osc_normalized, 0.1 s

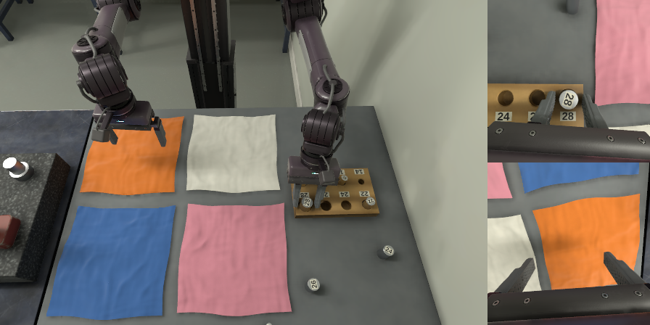R 339 -122 1023, 0 0 -100, 0 -100 0, 110. L 446 296 943, 42 0 -91, 0 -100 0, 42. Base. Camera 727 151 1626, -49 -2 -87, -5 100 1

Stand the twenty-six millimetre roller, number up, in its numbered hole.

[0.000, 0.000, 0.000, 0.000, 0.000, 0.000, -1.00, -0.004, 0.004, 0.037, 0.000, 0.000, 0.000, 0.24, 0.000, 0.000, 0.000]
